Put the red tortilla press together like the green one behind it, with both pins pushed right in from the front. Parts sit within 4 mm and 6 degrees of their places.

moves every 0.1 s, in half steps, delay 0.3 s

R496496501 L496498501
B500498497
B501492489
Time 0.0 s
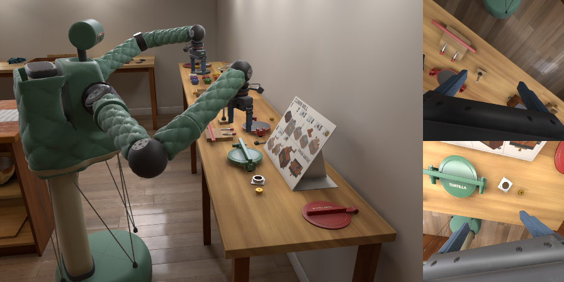C523 R523623570500600500552500415110e447612479 L476604737500600500448500585110e379569817

R499498498 B503485479
B504477468
B504469458
B505463449
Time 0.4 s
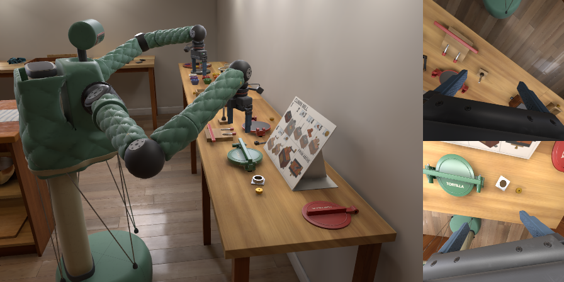C523 R522623565500600500550500413110e446612476 L479604734500600500450500586110e382569815

B506458441
L496496501 B506453433
B505449430
B505447427
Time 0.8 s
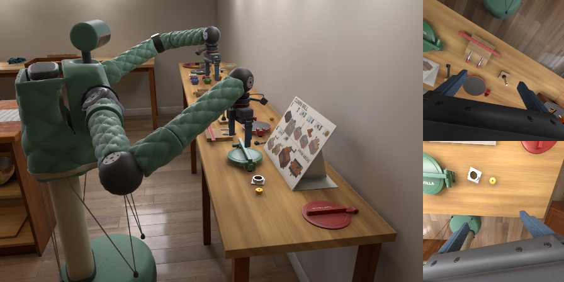C523 R520623530500600500538500408110e433612455 L499604703500600500462500592110e410569799

B506446425
B506446424
B506449428
B506451431
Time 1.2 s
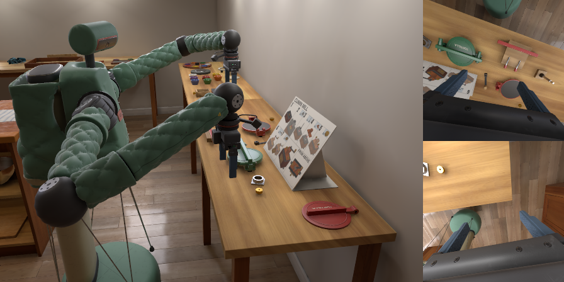C523 R505623477500600500518500402110e406612422 L520604650500600500481500598110e452569764

B505455437
B505461445
B504466453
B504473463
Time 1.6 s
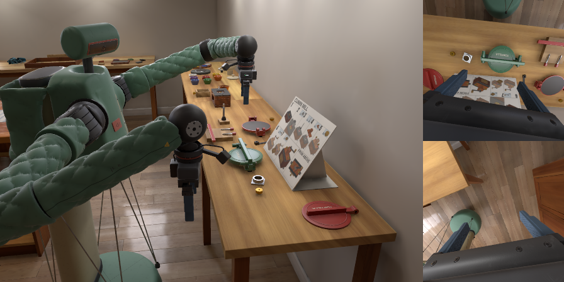C523 R481623427500600500498500400110e371612394 L531604594500600500502500600110e489569719

B503481474
B502489484
hold
hold
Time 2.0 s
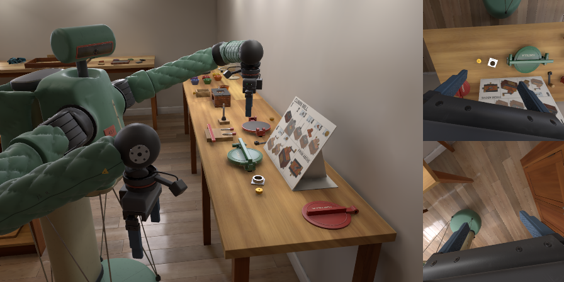C523 R460623400500600500485500401110e346611380 L531604559500600501515499599110e507569685

hold
hold
hold
L505504494500510500460 B500500500
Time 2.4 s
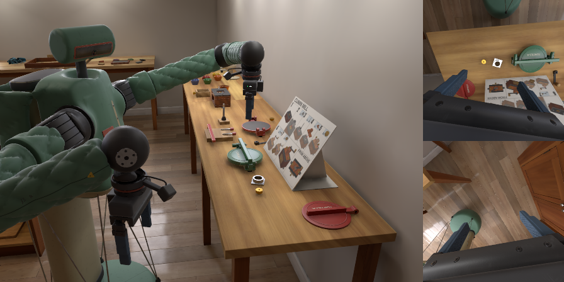C523 R457623397500600500483500401110e340611377 L531604555500600500517500599110e510569678

L517514490500522500460
R499494506 L532532479500542500460
L545544467500560500460
L560556457500574500466e531544441
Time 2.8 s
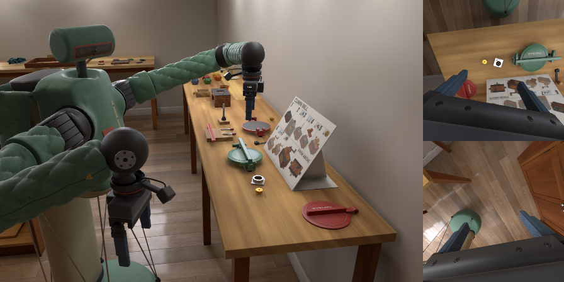C523 R457623396500600500483500401110e340612377 L532605553500600500522500598098e510569677

L567562449499584498500e532550432
L567564446499588498500e532554428
L569566445499590498500e529554424
L570566447499590498500e525548422
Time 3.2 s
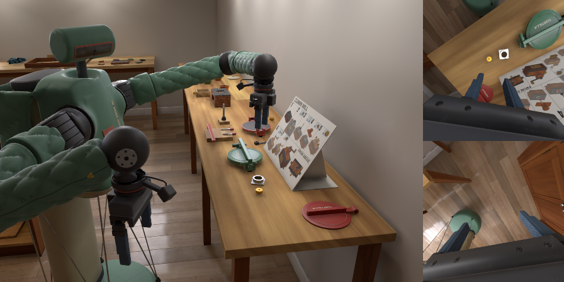C523 R457623397500600500483500401110e340611377 L543616545499600501562500578035e515577669

L568566448499590498500e523546419
L568566448499590498500e521546416
L568564448499590498500e516544417
L570564447499590498500e512544415
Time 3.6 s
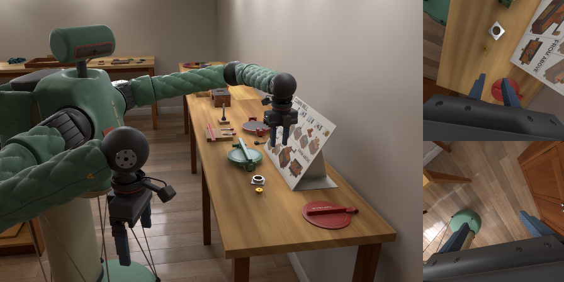C523 R457623397500600500483500401110e340611377 L558630533499600500597500524036e520587656

L570564447499590498500e511544406
L572564446499590498500e507542401
L571564448499588498500e501540403
L570560450498588497500e499540400
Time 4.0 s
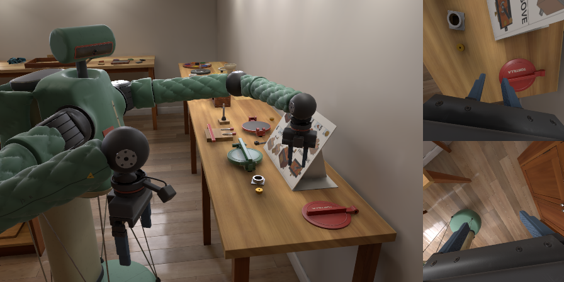C523 R457623397500600500483500401110e340611377 L573644522499600500592501460036e524595641

L562554453498580497500e495538397
L552544460499568498500e493528401
L542534470499556498500
L529518479499538498500
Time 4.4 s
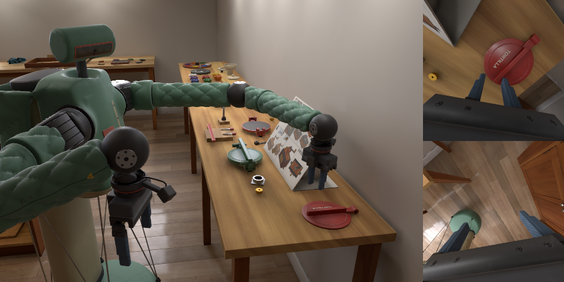C523 R457623397500600500483500401110e340611377 L588658510499600500550501413036e524603623

L517510490499522498500
L505500496499510498500
L501496502
hold
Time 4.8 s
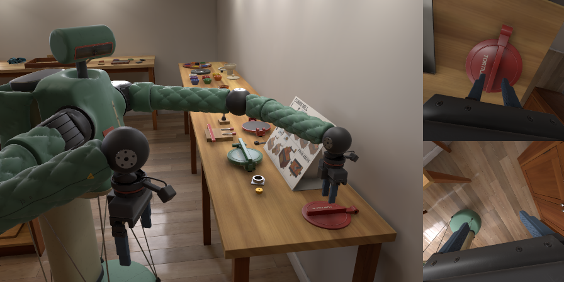C523 R457623397500600500483500401110e340612377 L596666504499600500516500401036e523607609

hold
hold
hold
L495496504
L496494505
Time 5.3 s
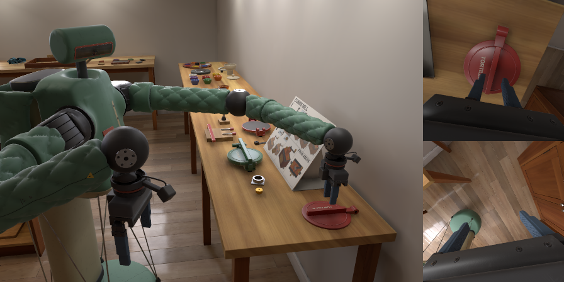C523 R457623397500600500483500401110e340612377 L597666503499600500513500401036e523607607

L496494505
hold
L497496502
hold
hold
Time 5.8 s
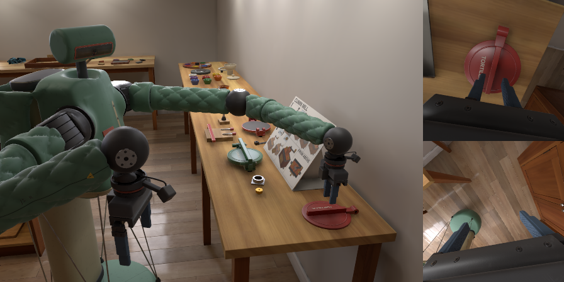C523 R457623397500600500483500401110e340612377 L596666503500600500513500401036e523607608

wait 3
L500504503
L500516503
L501532504
L501542504500500497500
L501544504
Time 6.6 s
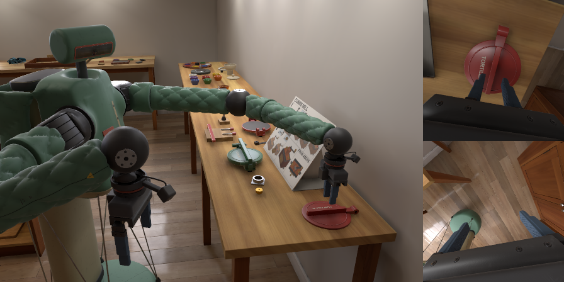C523 R457623397500600500483500401110e340612377 L597666503500600500513500401036e523607608

L501538504
L499526506
L498516504
hold
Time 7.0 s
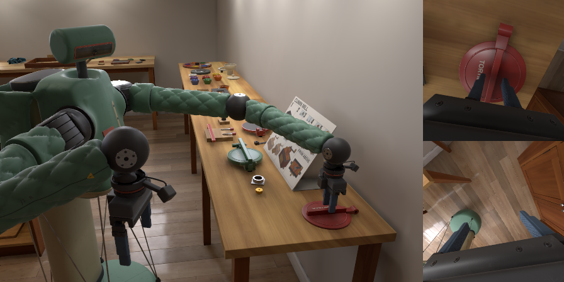C523 R457623397500600500483500401110e340612377 L597676504501600500513500401036e523612608

L498500501
L498496501500500500464
hold
hold
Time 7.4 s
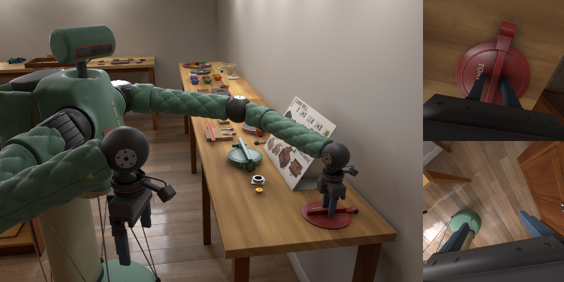C523 R457623397500600500483500401110e340612377 L597679504501600500513500401036e522615608

hold
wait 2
L498484504e497494475
L497470502
L495438504
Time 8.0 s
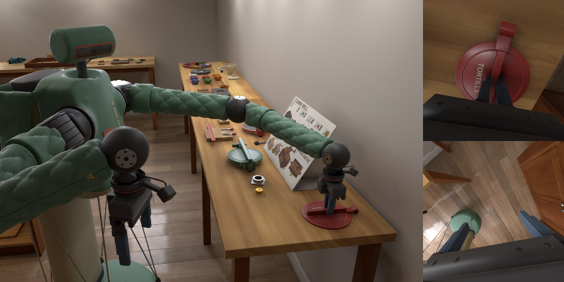C523 R457623397500600500483500401110e340612377 L597679504500600500513500401014e522615607

L491406504
L481376511499496498500e503448500
L466374517499492498500e502446513
L447388526499488498500e503458532
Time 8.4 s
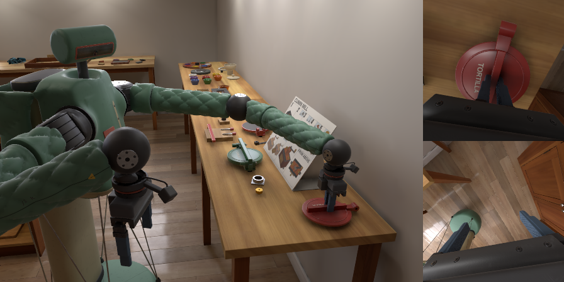C523 R458623397500600500483500401110e340612377 L597674504500600501513501401014e523612608

L433410534500484500500e503468542
L421420540498480501500e502470558
L412430546498478501500e500472564
L411436554500478500500e498476566
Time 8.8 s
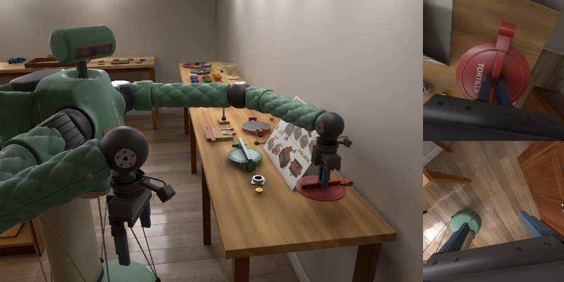C523 R457623397500600500483500401110e340612377 L589652508501600500520500402014e524602617

L414440562500476500500e494476571
L424450575500476500500e492482577
L430458588500476500500e489490584
L442470597500476500500e486496587
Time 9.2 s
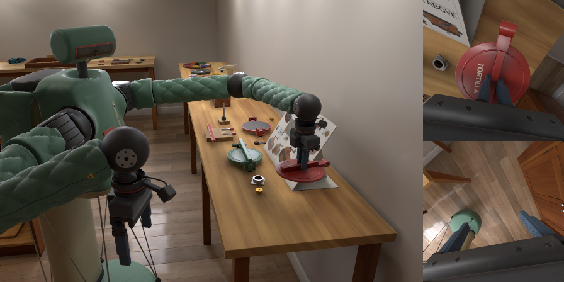C523 R457623397500600500483500401110e340612377 L572640518501600500536500407014e524595634

L449476604500476500500e483500589
L457486605501476502500e478504590
L464490607500478500500e474502590
L469494611500478500500e469508594
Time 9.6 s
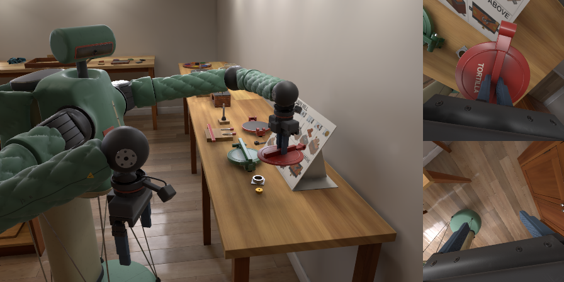C523 R457623397500600500483500401110e340612377 L558635536501600500552499415014e521592655

L473496613500478500500e465510595
L478498612500478500500e463512589
L482500615500476500500e459510587
L485502612500478500500e455508584
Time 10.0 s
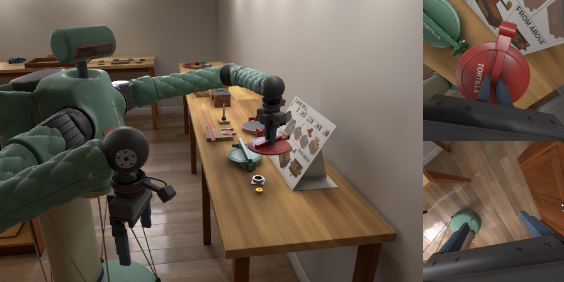C523 R457623397500600500483500401110e340612377 L551635558501600501565500424014e515592677

L488502613500478500500e451510585
L489502611500478500500e450516578
L490504613500478500500e444512580
L491508617501478502500e440510578
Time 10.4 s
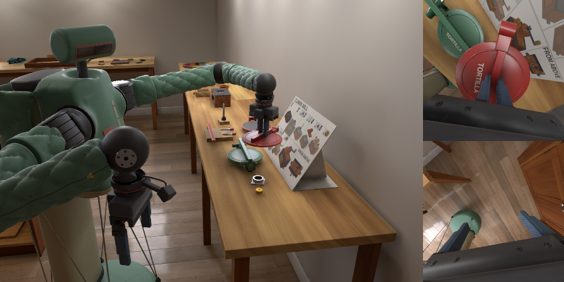C523 R457623397500600500483500401110e340612377 L548638582501600501577499436014e505594698

L492504615500478500500e440510571
L495504612500478500500e437514570
L497504611500478500500e436514566
L496506614500476500500e436510559
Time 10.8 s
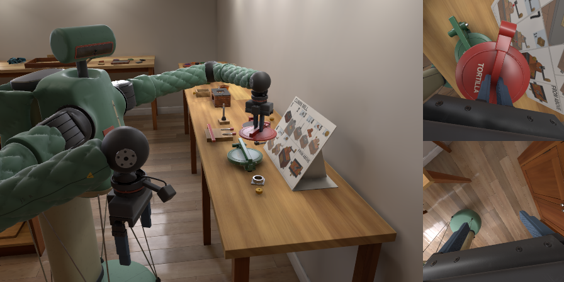C523 R457623397500600500483500401110e340612377 L546641606501600501586500449014e492597716

L497506611500478500500e435512557
L497506611500478500500e434510552
L499504612500478500500e438506545
L499508612500478500500e439512542
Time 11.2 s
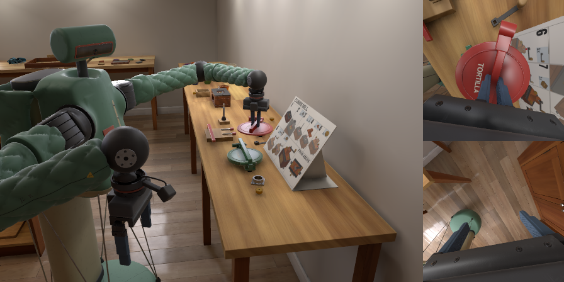C523 R457623397500600500483500401110e340612377 L546644629501600501593500464014e477599732

L498504610500478500500e439512539
L498506610500478500500e440510536
L497508611500478500500e443510531
L498506610502478499500e446506527
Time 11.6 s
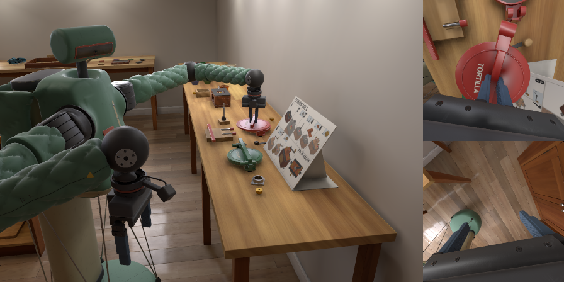C523 R457623397500600500483500401110e340612377 L546648652500600501598500480014e462602743

L498506610502478499500e449504525
L498508610500480500500e451504521
L498508610500480500500
L498512603500484500500
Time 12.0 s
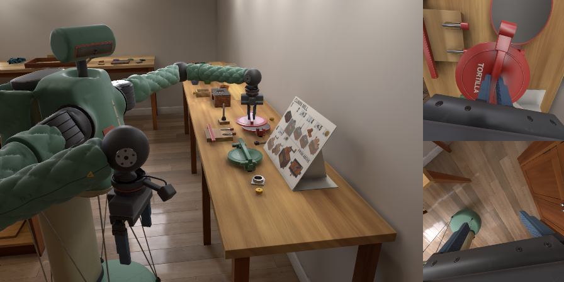C523 R457623397500600500483500401110e340611377 L546652676500600501600500496014e447604752

L498514593500488500500
L498516576
L498510556
L497504537502498499500
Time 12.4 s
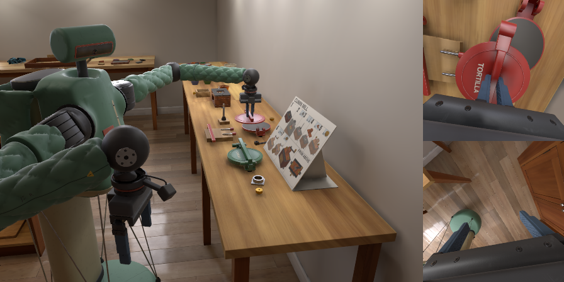C523 R457623397500600500483500401110e340611377 L546657699500600501600500509014e435605757

L496498522
hold
hold
hold
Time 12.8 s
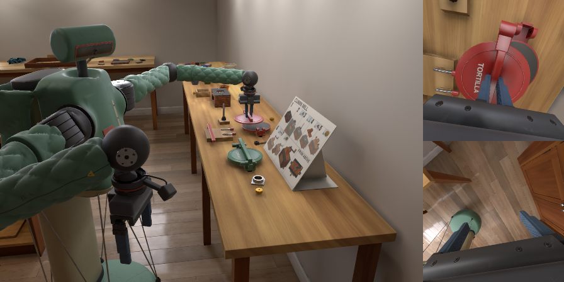C523 R457623397500600500483500401110e340611377 L546661710500600501599500512014e430606759

hold
hold
L499486496
L498486494
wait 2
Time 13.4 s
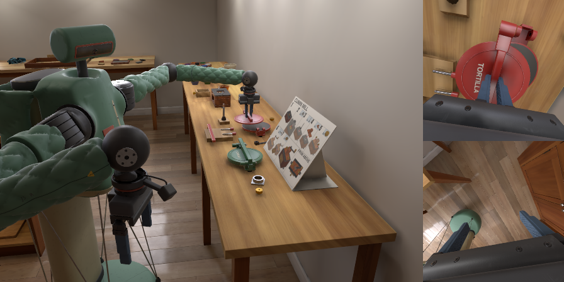C523 R457623397500600500483500401110e340611377 L546662711500600501599500512014e429606759

hold
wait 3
L507488503501500504500
L516490505499502508500
L530494511498502511500
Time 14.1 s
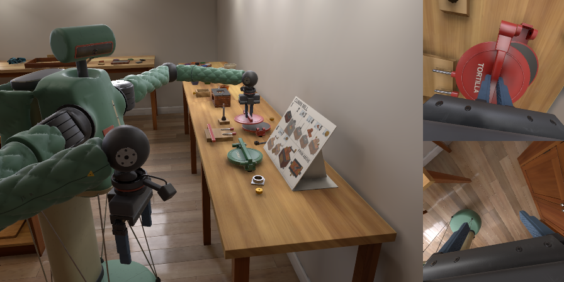C523 R457623397500600500483500401110e340611377 L546662710500600501599500512014e429606759

L538498515498500511500
L538502515498500511500
L529504513499500508500
L517502510499500506500e535496487
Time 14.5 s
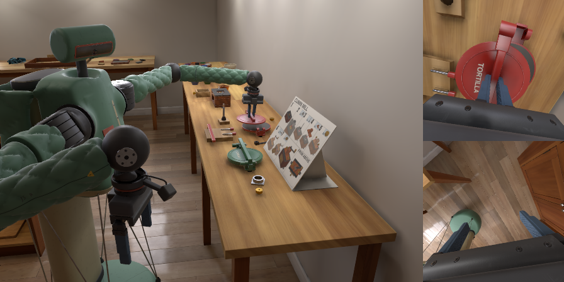C523 R457623397500600500483500401110e340611377 L551663712494600500599506511014e434606757

L508500504
L503498500
L499500498
L502496499
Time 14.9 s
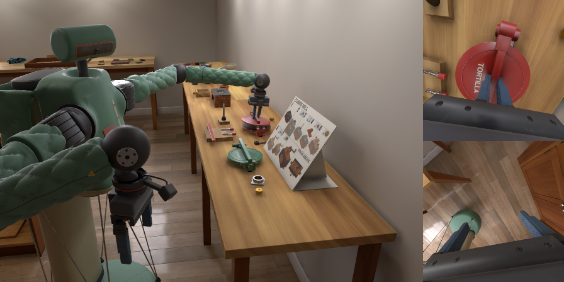C523 R457623398500600500483500401110e340611377 L557666715488599499599512511014e442607754

L503494498
L503492498
L502492499
L499494498501502494500
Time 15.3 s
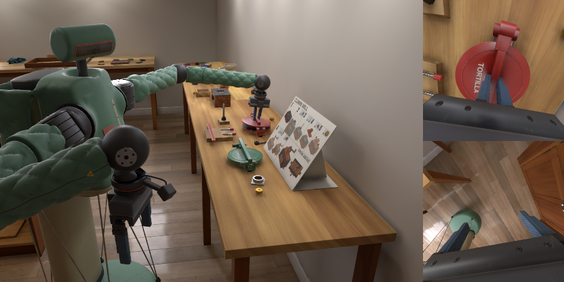C523 R457623397500600500483500401110e340611377 L558668715488599499599512511014e443607753

L496500498501502487500
L494502499501502484500
L494502499499502486500
L496502498500502490500
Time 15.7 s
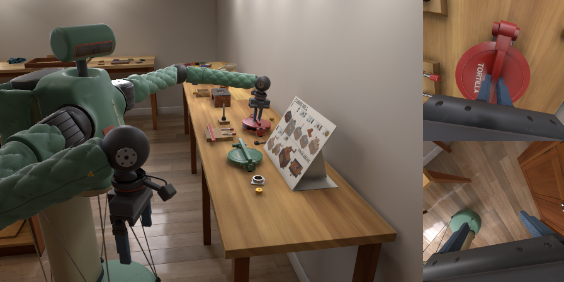C523 R457623397500600500483500401110e340611377 L558670715490600500599510511014e443607753

L497500500
hold
hold
hold
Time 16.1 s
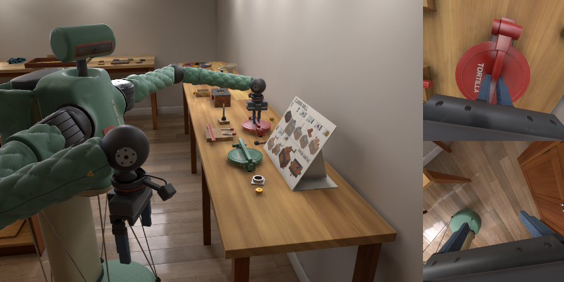C523 R457623397500600500483500401110e340611377 L558673715500600500599500511014e438607755

L498500497502500499522
hold
hold
L497500500501500502500
hold
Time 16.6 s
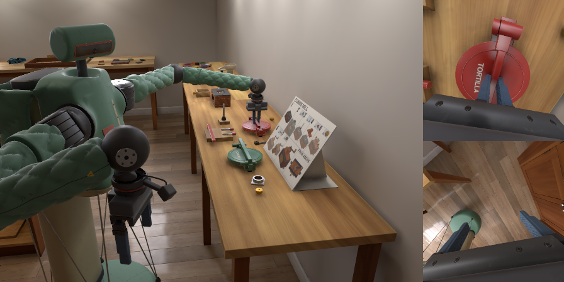C523 R457623397500600500483500401110e340611377 L558673715500600500599500511014e438607756

hold
hold
hold
hold
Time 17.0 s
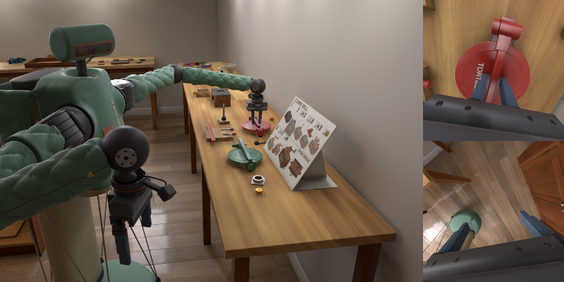C523 R457623397500600500483500401110e340611377 L558673715500600500599500511036e438607755

hold
hold
hold
L497498502
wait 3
L498486501
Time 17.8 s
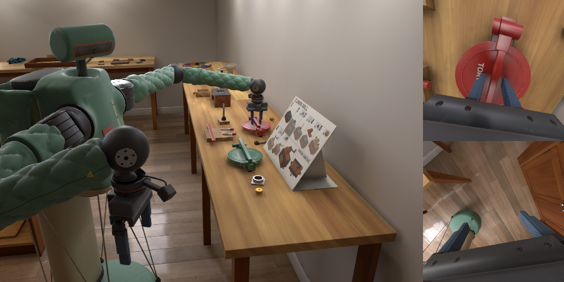C523 R457623397500600500483500401110e340611377 L558673715499600501599500511036e438607755

L497470500
L493442497
L481424494
L448434483
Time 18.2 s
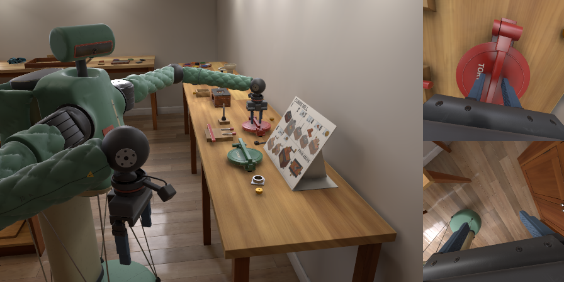C523 R457623397500600500483500401110e340611377 L558672715499600501599501511036e438607755

L413460472
L395482467
L391494465
L387498463498498501500e424502518
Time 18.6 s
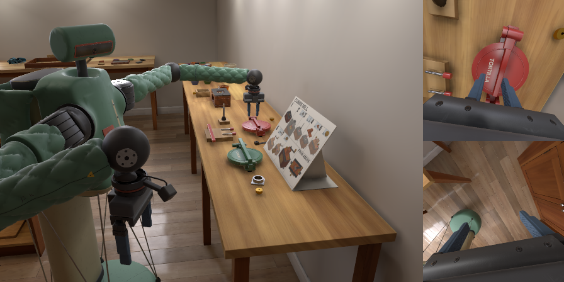C523 R457623397500600500483500401110e340611377 L550660713500600501599500511036e434606757

L387500463e424506518
Re512502499 L387500463e423508513
L389500462e427504511
Re507496500 L393502464e427504508
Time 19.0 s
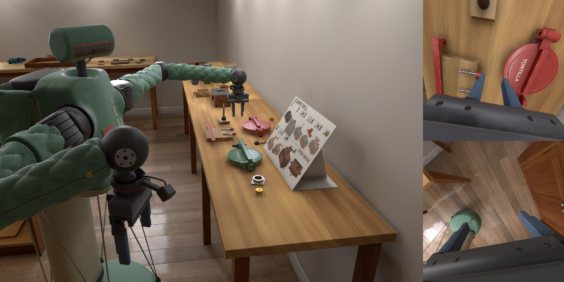C523 R457623397500600500483500401110e340611377 L528658706500600501599500511036e417605762

L399506467
L413508472498498501500
L433508479
L455506486
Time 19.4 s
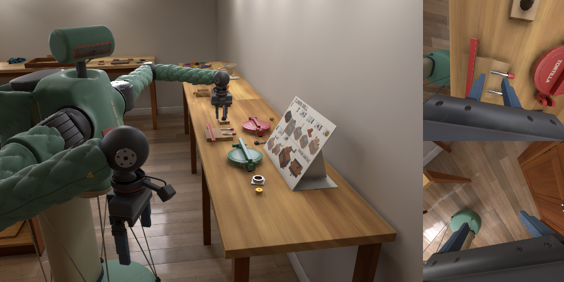C523 R457623397500600500483500401110e341612377 L505659698500600501599500511036e400606764

L474504492
L486502498
hold
L497498500
